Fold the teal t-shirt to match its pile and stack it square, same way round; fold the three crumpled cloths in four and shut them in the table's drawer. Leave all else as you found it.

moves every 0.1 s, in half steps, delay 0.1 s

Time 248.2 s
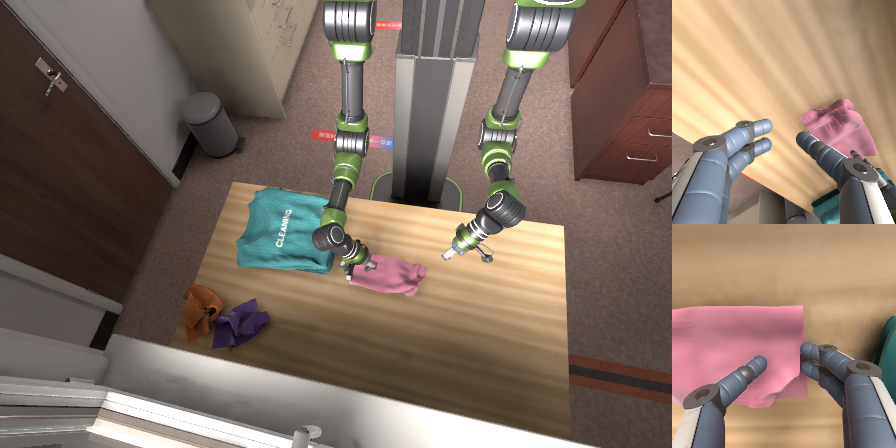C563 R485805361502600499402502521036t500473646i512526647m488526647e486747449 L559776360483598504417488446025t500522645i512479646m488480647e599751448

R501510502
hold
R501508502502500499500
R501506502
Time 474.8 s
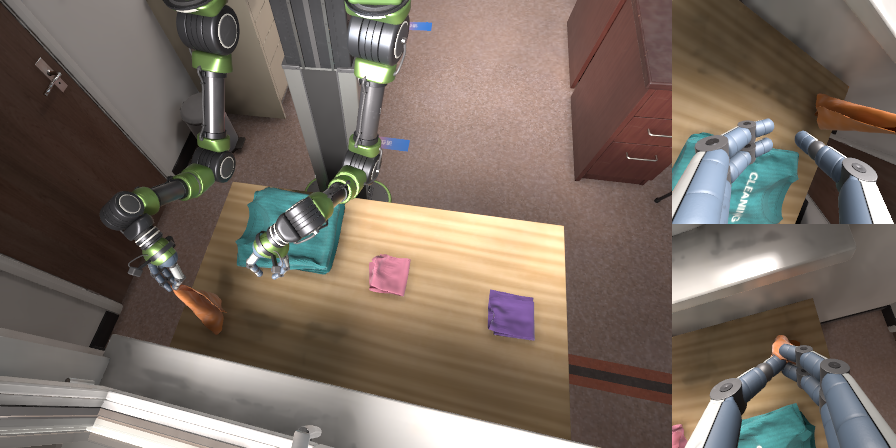C563 R365731328491591459407508536000t500493646i512504647m488504648e380730424 L426741337468591473408464488023t500520645i512481647m488481647e493742421

R518464505498508492500 L560494498499494502500
R527454506497512490500 L579492497499492504500
R529446506497514489500 L593492497501490504500
R531442507498514488500 L597492496501490504500
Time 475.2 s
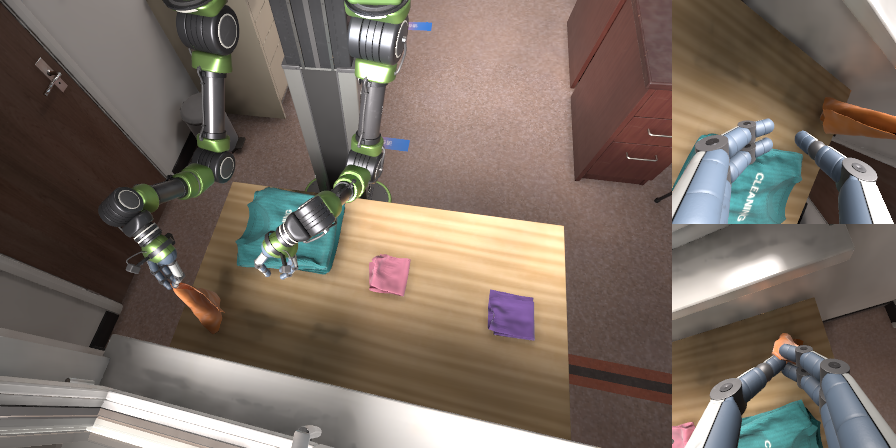C563 R367727328493591458409511540000t500493646i512504647m488504648e380730423 L433740337468590471408463486023t500520645i512481647m488481647e496743423

R531444507498514486500 L599492495501490504500
R533444507498514486500 L597492496501490504500
R538448507498514486500 L597492496501490502500
R546452507498514486500 L596492498501490502500
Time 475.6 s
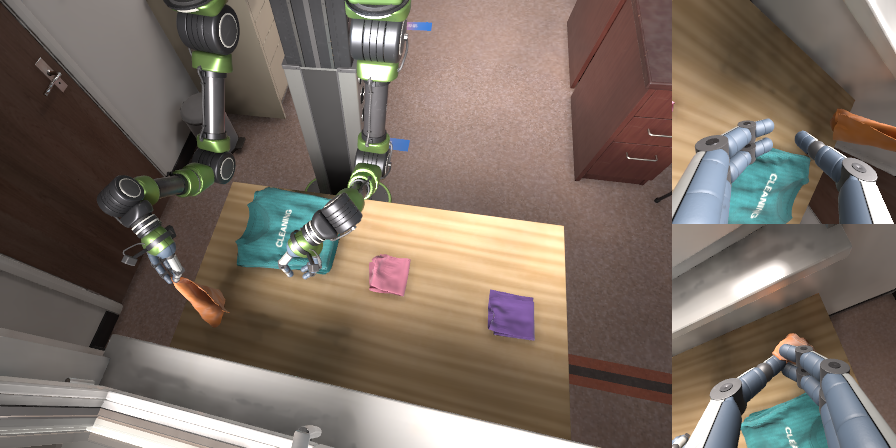C563 R372718329496590458413518547000t500493646i512504647m488504648e381729421 L450739336467590470410460480023t500520645i512481647m488481647e502744426

R558458505499516484500 L596492500499490502500
R568464504501518481500 L596492500499492502500
R581470505502520480500 L596492500499492502500
R587476505502522480500 L594494501499494502500
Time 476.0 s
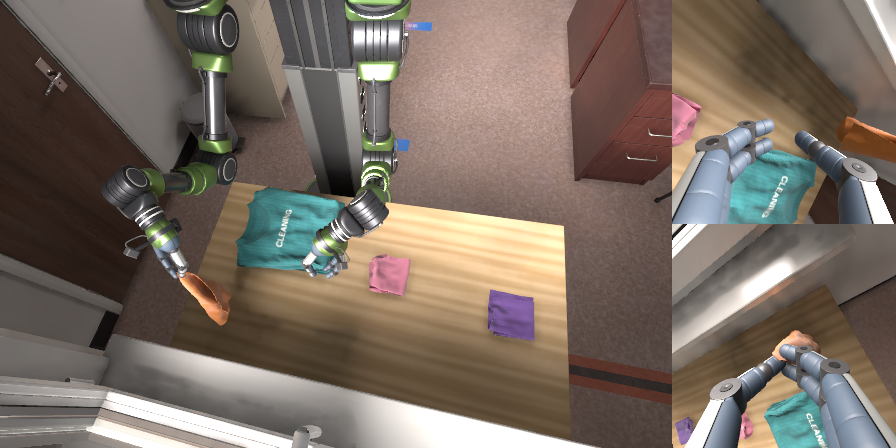C563 R381710330501590457420526554000t500493646i512504647m488504648e384728419 L465738335467589468412459476023t500520645i512481647m488481647e506745428

R594478505502522480500 L594492501499494502500
R594480505502522479500 L595492503499494502500
R594480505502522479500 L595492503499494502500
R590480506502520480500 L590492502499494502500
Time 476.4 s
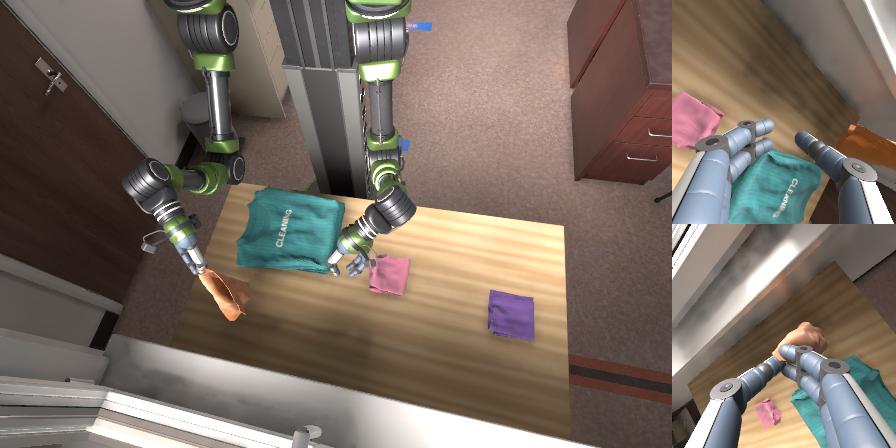C563 R396707330506591458431534564000t500494646i512504647m488503648e390729419 L481737335467588466414457473023t500520645i512481647m488481647e510745429

R577482506503518482500 L578494501499494502500
R560484505502514487500 L559494503
R537490504502508491500 L536496502
hold
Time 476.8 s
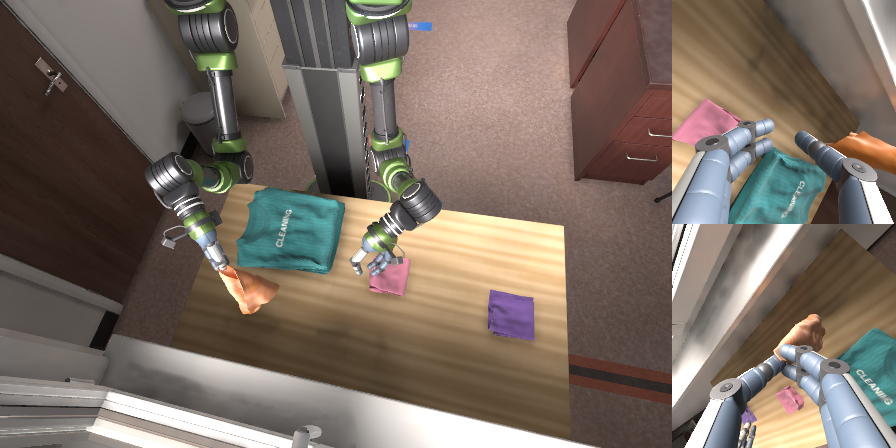C563 R410704331510591459442539572000t500494646i512504647m488503648e397729418 L495736335466587465416455470023t500520645i512481647m488481647e514745429

hold
hold
hold
hold
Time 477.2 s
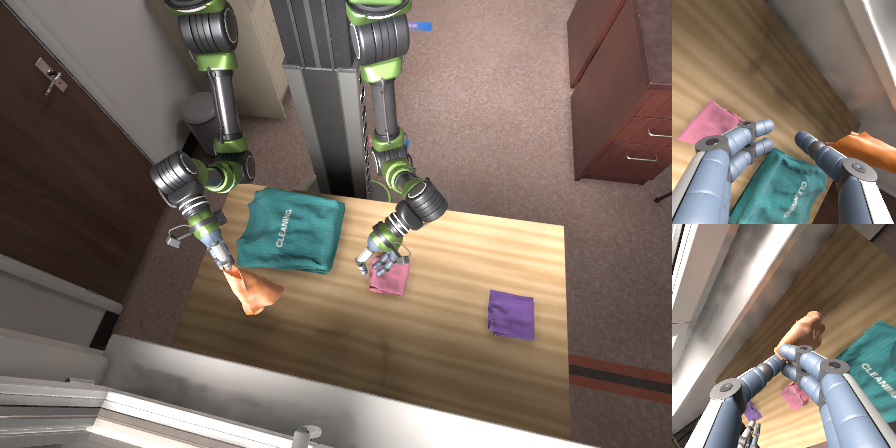C563 R412704331512591459444540573000t500494646i512504647m488503648e398729418 L497736335466587465416455470023t500520645i512481647m488481647e514745429

hold
R497500503 L497498505
hold
hold
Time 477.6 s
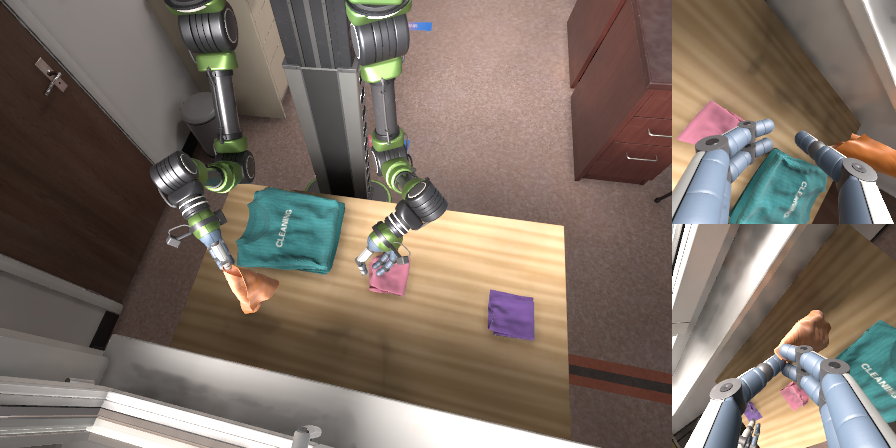C563 R412704331512591459444540573000t500494646i512504647m488503648e398729418 L497736335467587465416456470023t500520645i512481647m488481647e514745429

hold
R499498504
hold
hold
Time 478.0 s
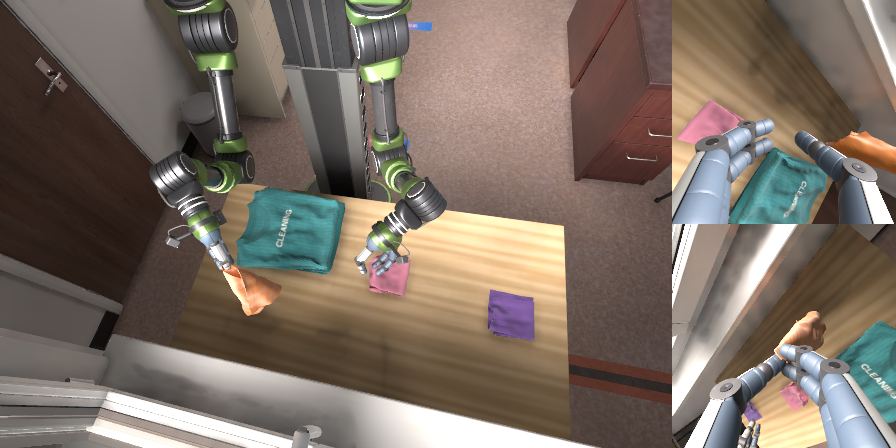C563 R411704331512591459444540573000t500494646i512504647m488503648e398729418 L497736335467587465416456470023t500520645i512481647m488481647e514745429

hold
R499498502
B499502500
B498506500
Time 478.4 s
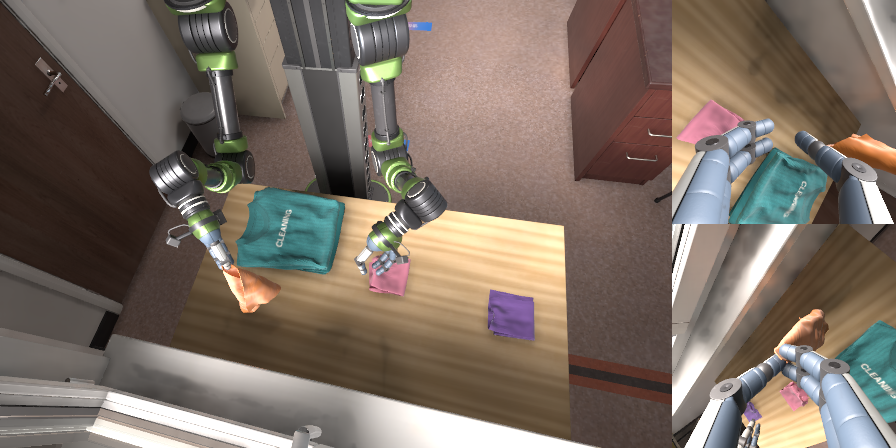C563 R411704331512591459444540573000t500494646i512504647m488503648e398729418 L497736335467587465416456470023t500520645i512481647m488481647e514745429

B497512500
B496519500
B494525500
B492531500
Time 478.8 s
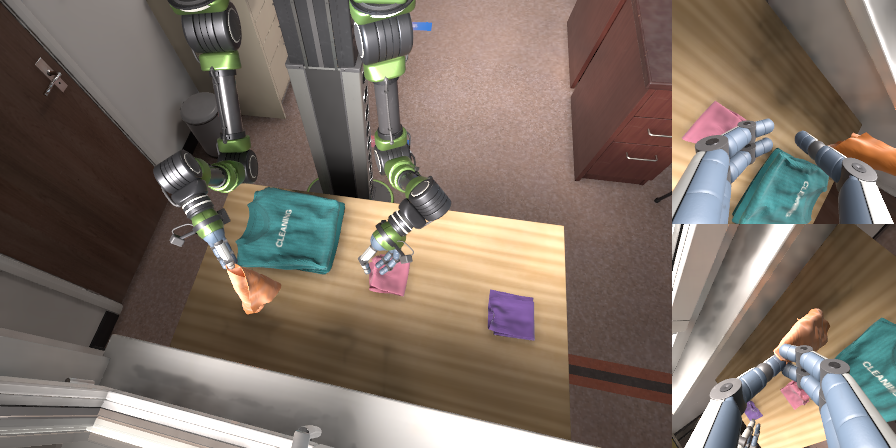C563 R415704331512590459444540572000t500494646i512504647m488503648e402729418 L500736336467587465415456470023t500520645i512481647m488481647e519745429

B490536500
B489541500
B488545500
B487550500
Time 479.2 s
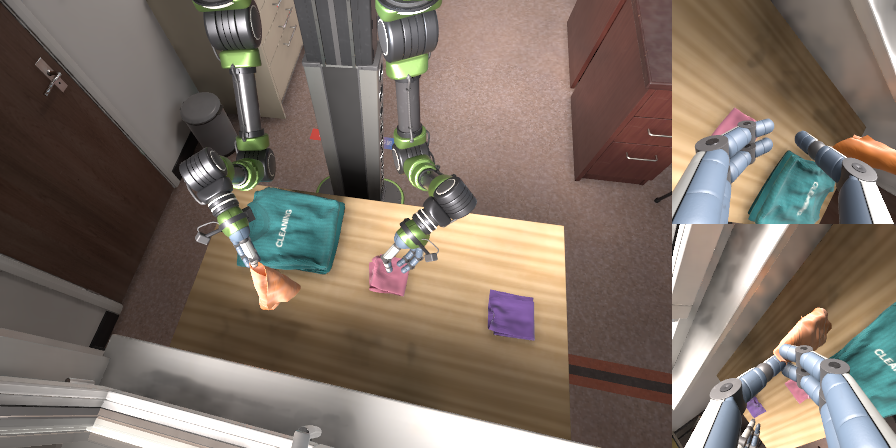C563 R430704332512591459444540573000t500494646i512504647m488503648e417729419 L516736336467587465415456470023t500520645i512481647m488481647e533745430

B485555500
B484559500
B483562500
B483565501
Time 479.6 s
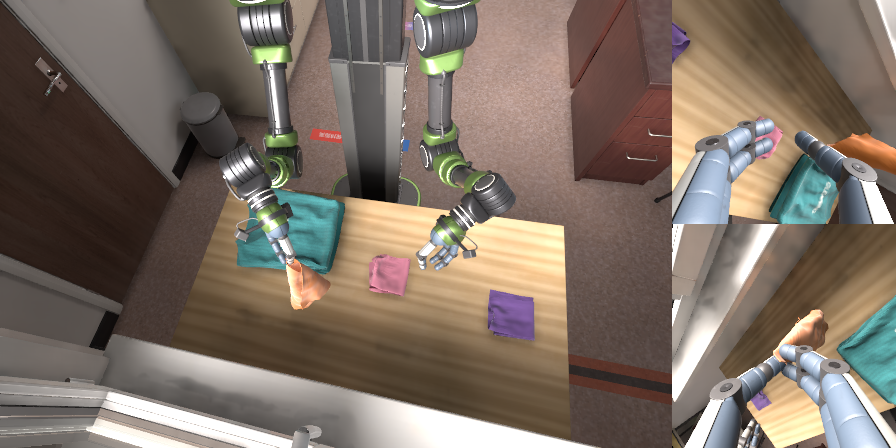C563 R453704333512591459444540573000t500494646i512504647m488503648e439729420 L538736337467587465415456470023t500520645i512481647m488481647e556745431

B482568501
B482570500
B481572500
B481573500
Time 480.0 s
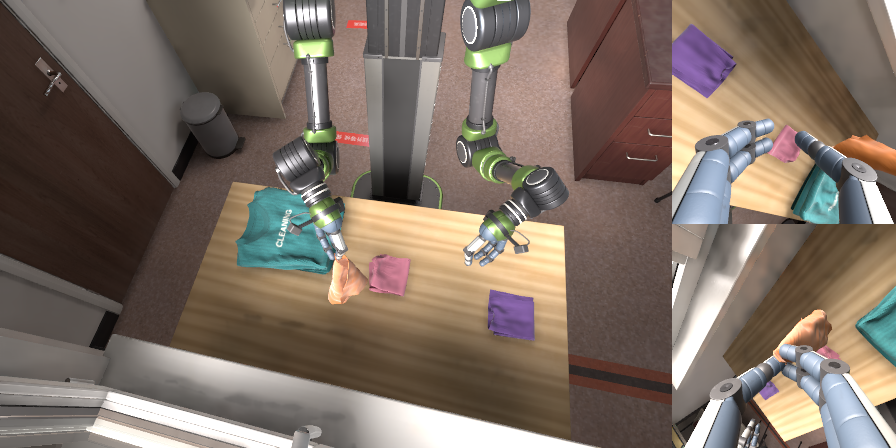C563 R481704334512591459444540572000t500494646i512504647m488503648e468729422 L567736339467587465416456470023t500520645i512481647m488481647e584745433

B480574500
B480574500
B480574500
B481573500
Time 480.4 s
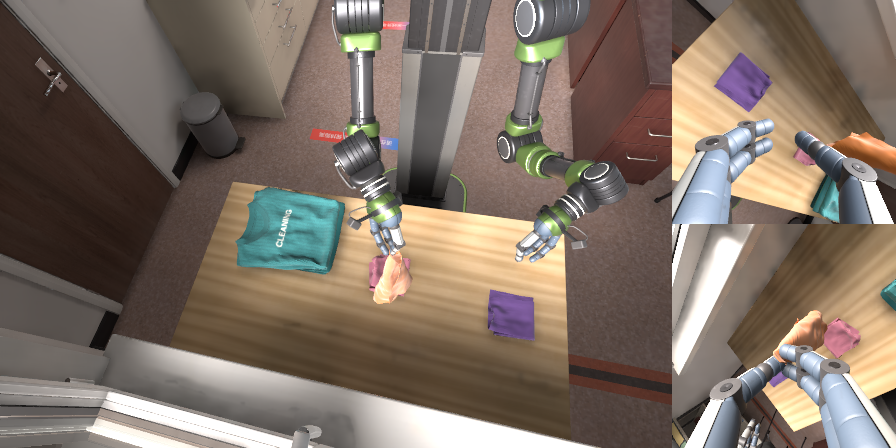C563 R513704336512591459444540572000t500494646i512504647m488503648e499729423 L598736340467587465416456470023t500520645i512481647m488481647e615745434

B481571500
B482570501
B482568500
B483565500
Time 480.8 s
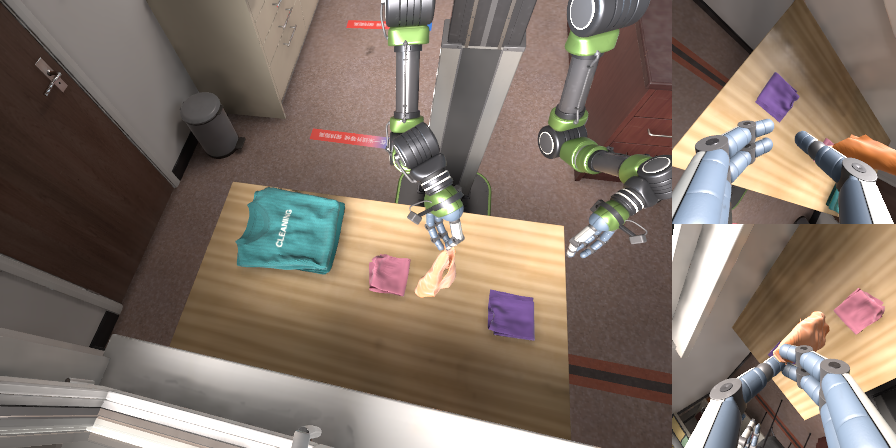C563 R543704337512591459444540572000t500494646i512504647m488503648e529729425 L629736342467587465416455470023t500520645i512481647m488481647e646745436

B484561500
B485558501
B486554500
B486550500
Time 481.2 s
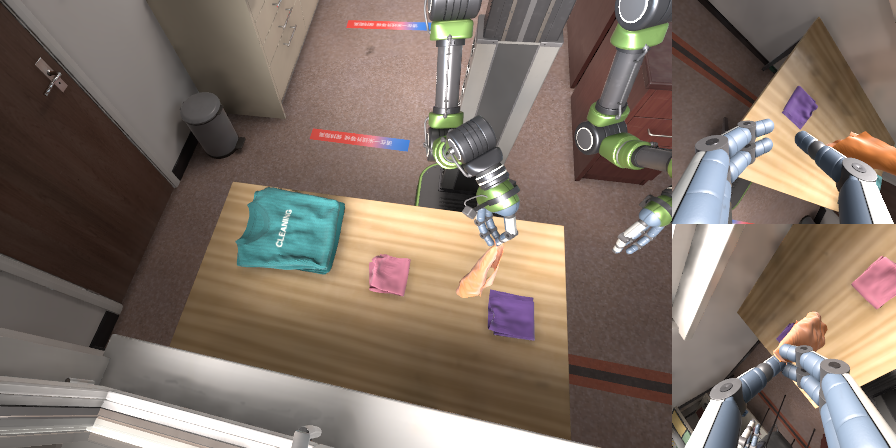C563 R570703339511591459444540572000t500494646i512504647m488503648e556729426 L655736343467587464416455470023t500520645i512481647m488481647e672745437

B488545500
B489540500
B491534500
B492529500
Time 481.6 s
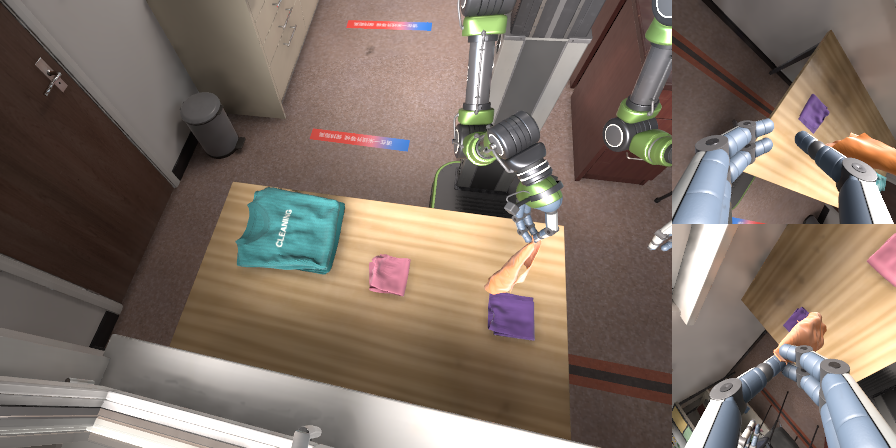C563 R590703340511591459444540572000t500494646i512504647m488503648e575729427 L675736345466587464416455470023t500520645i512481647m488481647e692745438

B494523500
B496518500
B497511500
B498506500
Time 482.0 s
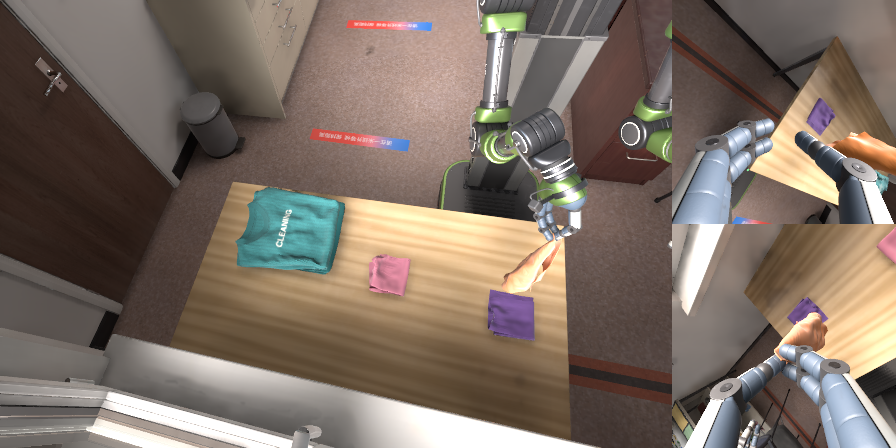C563 R600704340511591459444540572000t500494646i512504647m488503648e586729428 L685736345466587464416455470023t500520645i512481647m488481647e702745439

hold
hold
hold
hold
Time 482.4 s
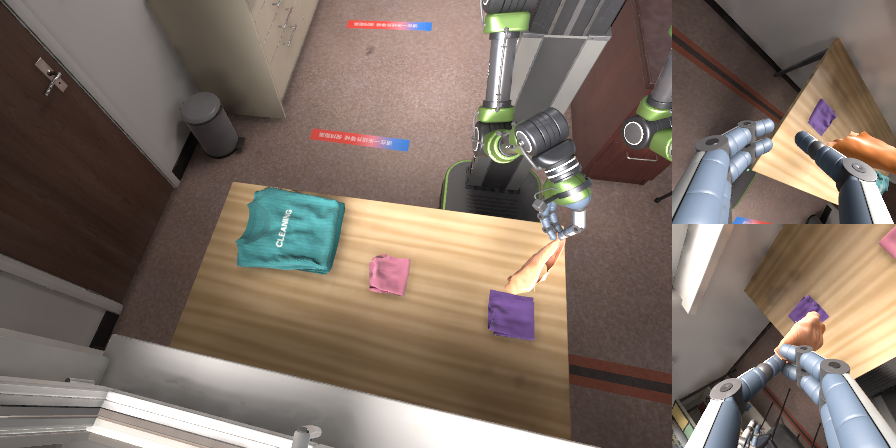C563 R601704341512591459444540572000t500494646i512504647m488503648e587729428 L687736345467587464416456470023t500520645i512481647m488481647e704745439

hold
hold
hold
hold
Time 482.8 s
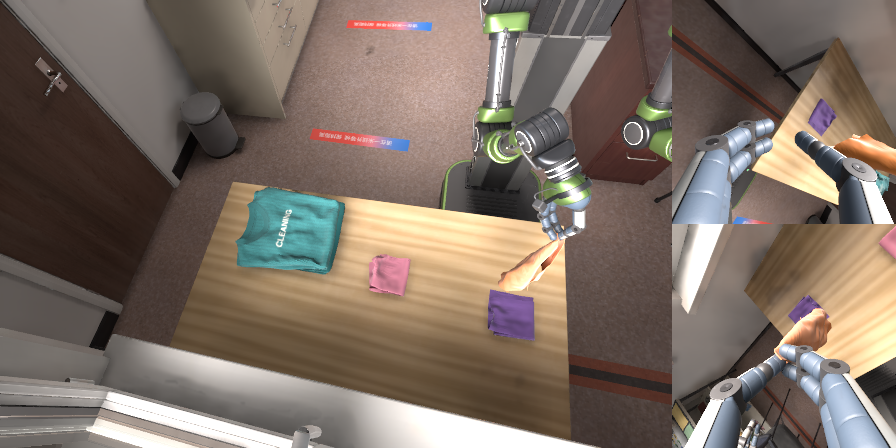C563 R601704340512591459444540572000t500494646i512504647m488503648e587729428 L687736345467587465416456470023t500520645i512481647m488481647e704745439

hold
hold
hold
hold
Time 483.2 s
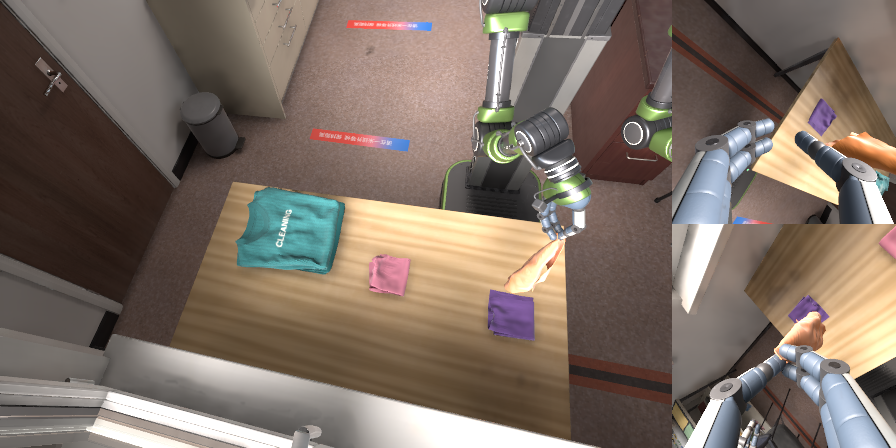C563 R601704341512591459444540572000t500494646i512504647m488503648e587729428 L687736345467587464416456470023t500520645i512481647m488481647e704745439

hold
hold
hold
hold
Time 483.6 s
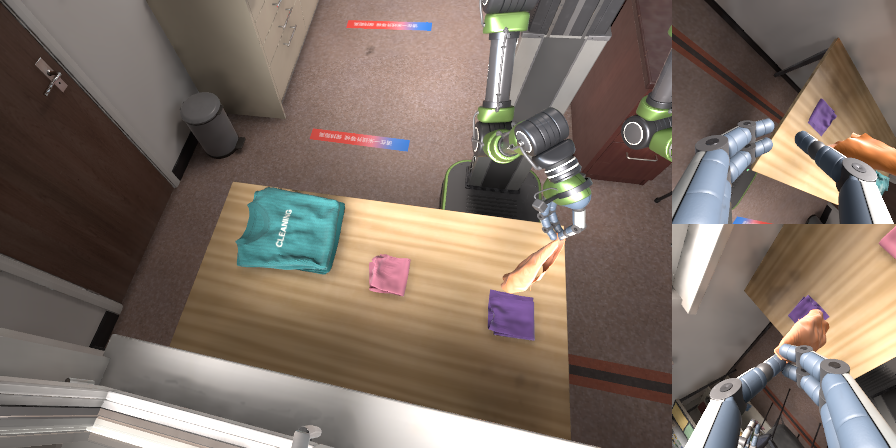C563 R601704341512591459444540572000t500494646i512504647m488503648e587729428 L687736345467587464416456470023t500520645i512481647m488481647e704745439

hold
hold
hold
hold
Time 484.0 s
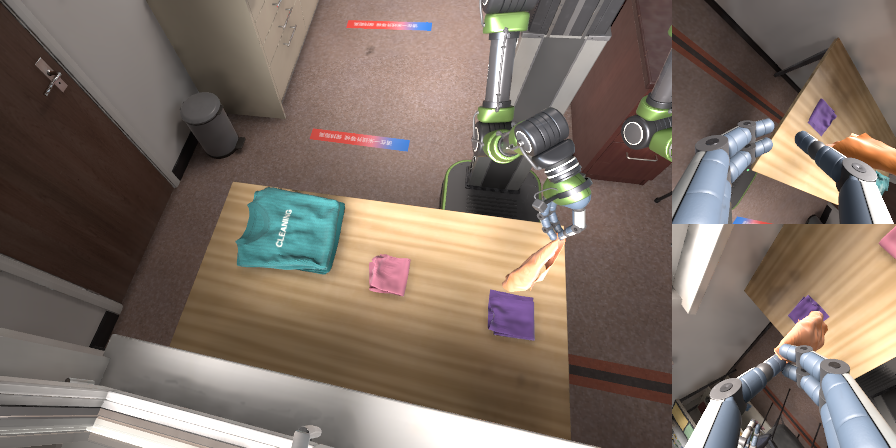C563 R601704341512591459444540572000t500494646i512504647m488503648e587729428 L687736345467587464416456470023t500520645i512481647m488481647e704745439

hold
hold
hold
hold
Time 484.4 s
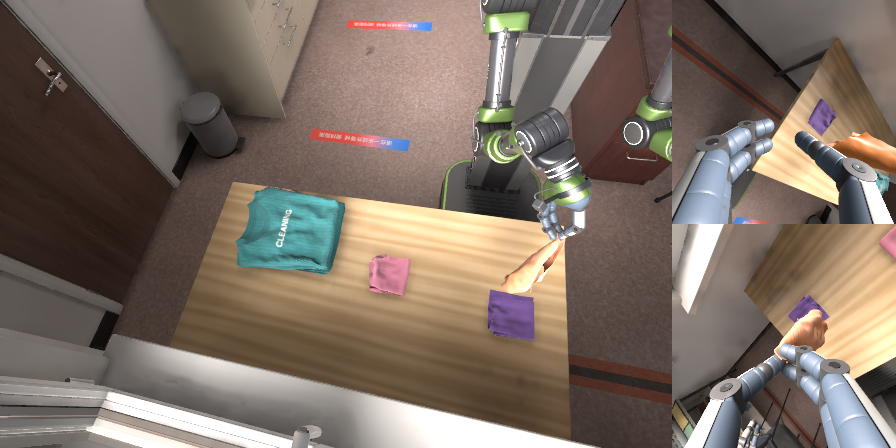C563 R601704341512591459444540572000t500494646i512504647m488503648e587729428 L687736345467587464416456470023t500520645i512481647m488481647e704745439

hold
hold
hold
R499500504499496502500 L491500498504498501500t500502500i500498500m500498500
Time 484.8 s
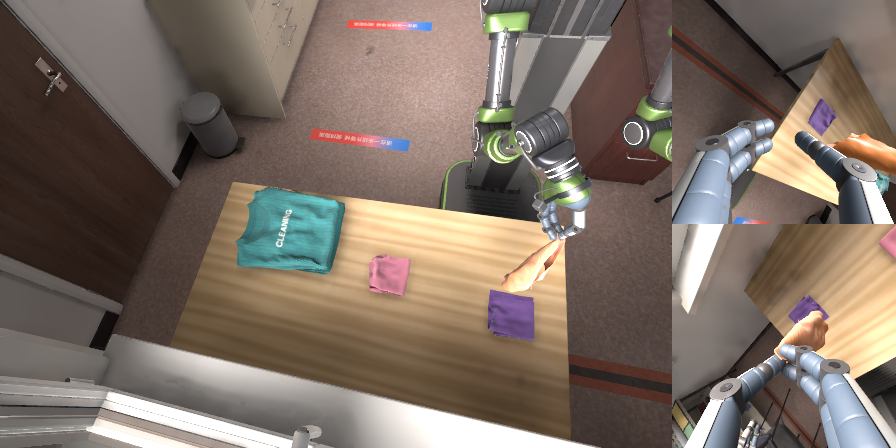C563 R601704341512591459444540572000t500494646i512504647m488503648e587729428 L687736345467587464416456470023t500520645i512481647m488481647e704745439

R502502506498492507500 L483502493511498503500t500505500i500495500m500495500
R503506510497486511500 L472504483522496504500t500504500
R505508511496480516500 L463504476528496504500
R506510513495478518500 L458506471533494505500
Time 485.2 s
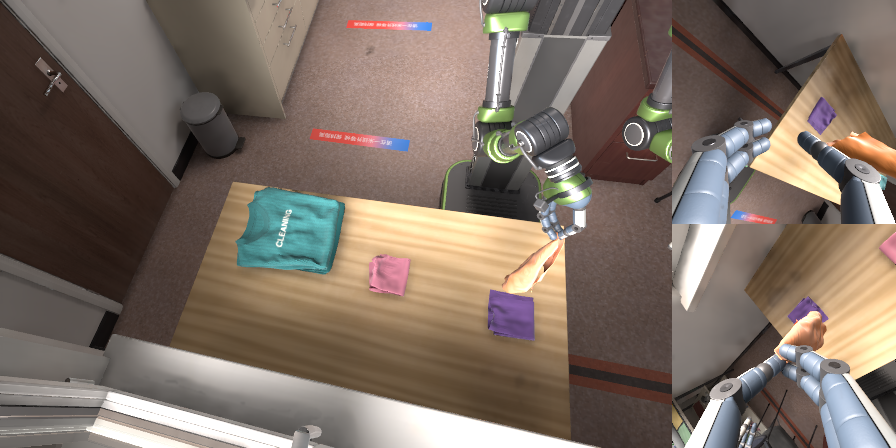C563 R602704341510591459440539570000t500494646i512504647m488503648e588729428 L685736344466589469416456467030t500524645i512477647m488477647e704744436

R506512513496476520500 L455506470535494504500
R507512515496476520500 L456508471535492504500
R507510515496476520500 L454506472535492504500
R507510515496476520500 L455508474535492504500
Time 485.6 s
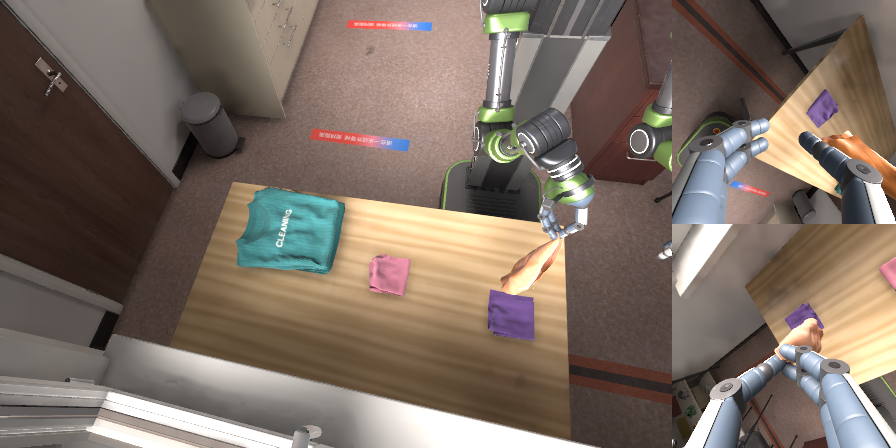C563 R603706343506590458427533560000t500494646i512504647m488504648e588730429 L678738339464592486419462456032t500525645i512476647m488476647e703741426

R507510515496476520500 L453508475535494506500
R507512515496476520500 L451508475535494506500
R507510517498476520500 L449508476533494507500
R507510517498476520500 L445508477533494505500
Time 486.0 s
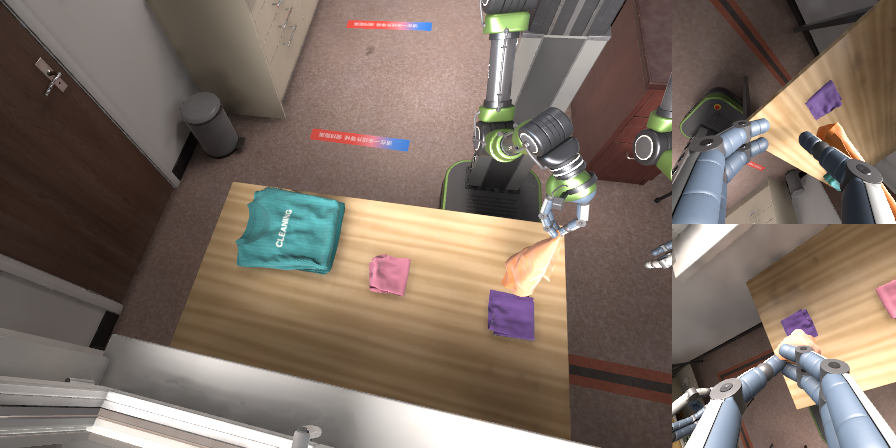C563 R604708345501590456416525549000t500494646i512503647m488504648e589731430 L670740335462592504422470445032t500525645i512476647m488476647e701737417

R508510519499478519500 L444510479533492505500
R506510519499478519500 L440510481535492504500
R506512519499478519500 L440510482535492504500
R506510519499478519500 L438510481535494506500
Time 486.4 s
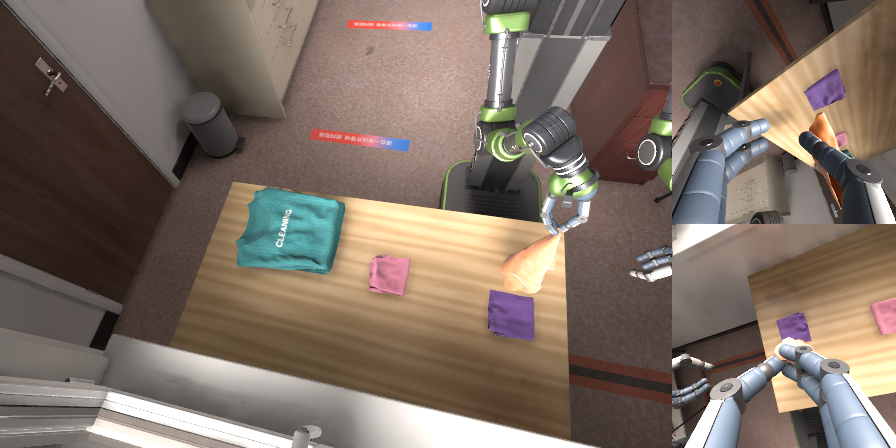C563 R605710347497589455408516537000t500494646i512503647m488504648e590731431 L661742331459589520425479437032t500525645i512476647m488476647e698732410

R508512519499478519500 L438512483533494507500
R508510520499478519500 L438512483533494507500
R508510520499478519500 L441512484533492505500
R505508517499482517500 L448508486528494504500
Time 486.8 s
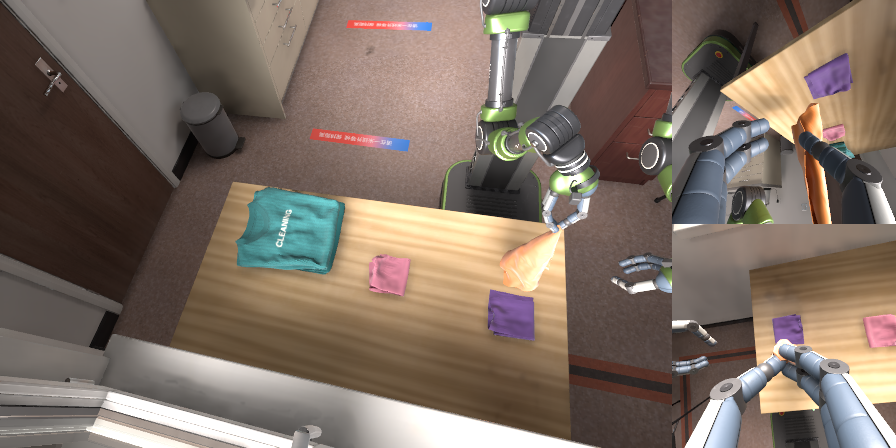C563 R606712350493588454403505524000t500494646i512503647m488504648e592732432 L650744328455582536428490432032t500525645i512476647m488476647e694726402

R504506513500486513500 L459506489521494502500
R503504510500492508500 L475502495513496502500
hold
hold
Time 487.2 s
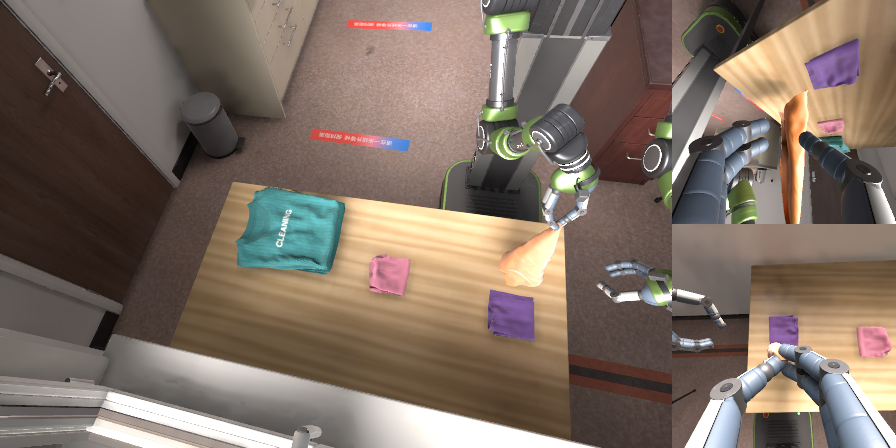C563 R607714352490587453401497516000t500494646i512503647m488504648e593733433 L643745326452575546430499429032t500525645i512476647m488476647e691722397

hold
R499498502
hold
hold
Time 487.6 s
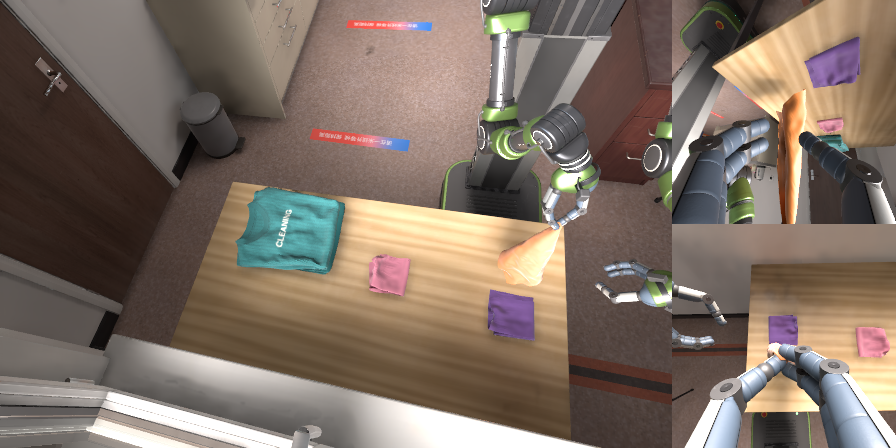C563 R607714352490588453401496515000t500494646i512503647m488504648e593733433 L642745326452574547430500428032t500525645i512476647m488476647e691721397

hold
hold
hold
hold
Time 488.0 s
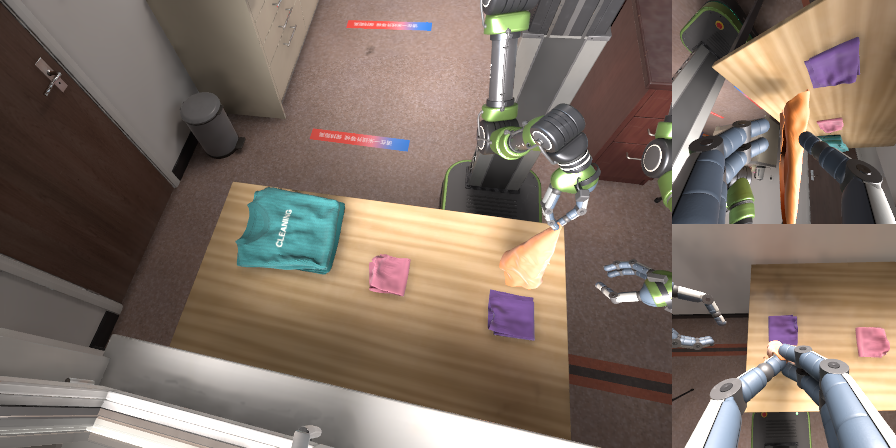C563 R607714352490588453401496515000t500494646i512503647m488504648e593733433 L642745326452574547430500428032t500525645i512476647m488476647e691721397

hold
hold
hold
hold
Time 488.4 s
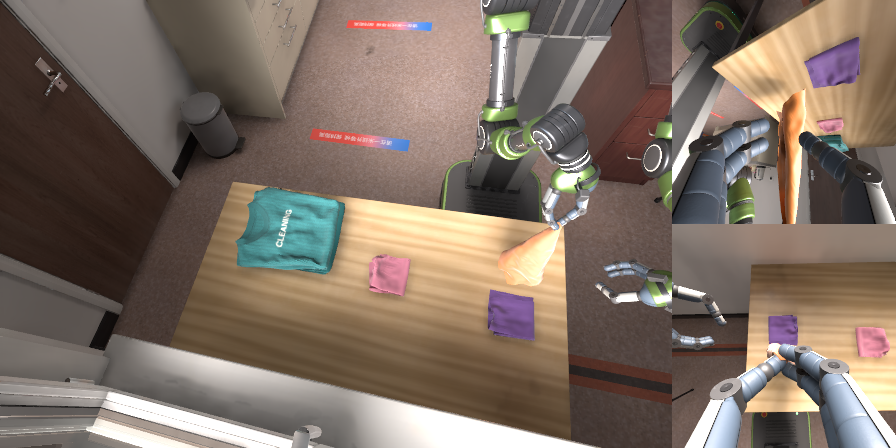C563 R607714352490588453401496515000t500494646i512503647m488504648e593733433 L642745326452574547430500428032t500525645i512476647m488476647e691721397

hold
hold
hold
hold
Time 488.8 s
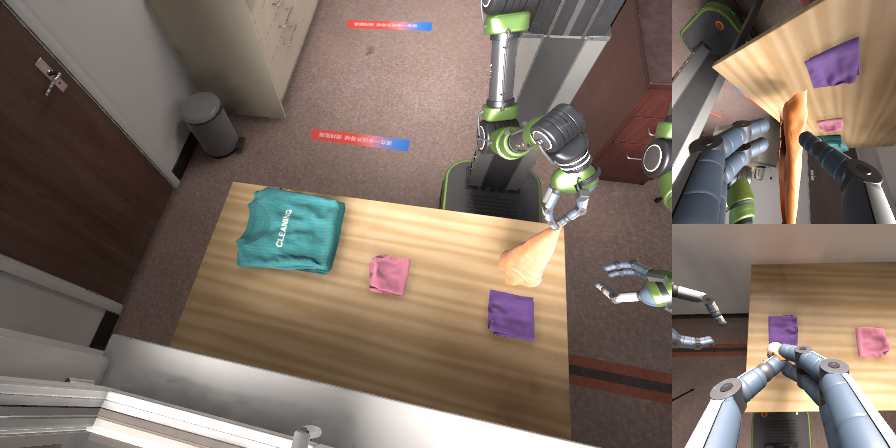C563 R607714352490588453401496515000t500494646i512503647m488504648e593733433 L642745326452574547430500428032t500525645i512476647m488476647e691721397

hold
hold
hold
hold
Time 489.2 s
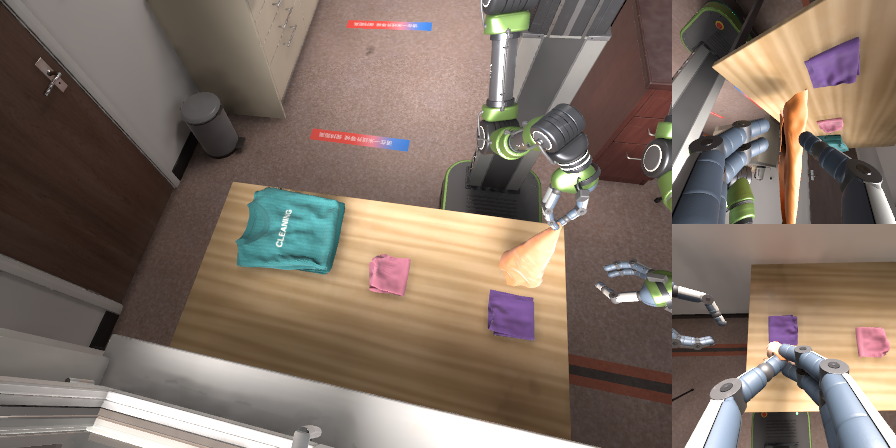C563 R607714352490588453401496515000t500494646i512503647m488504648e593733433 L642745326452574547430500428032t500525645i512476647m488476647e691721397

hold
hold
hold
hold
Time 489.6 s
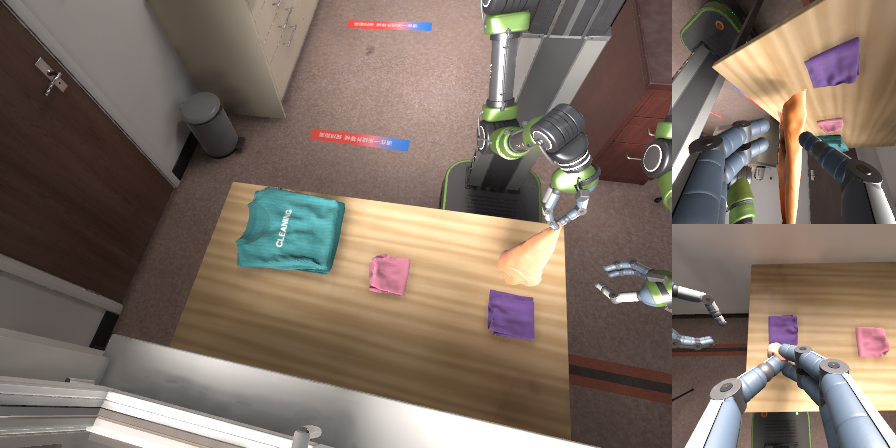C563 R607714352490588453401496515000t500494646i512503647m488504648e593733433 L642745326452574547430500428032t500525645i512476647m488476647e691721397

hold
hold
hold
L499500502
R499498502499502498500 L495504506
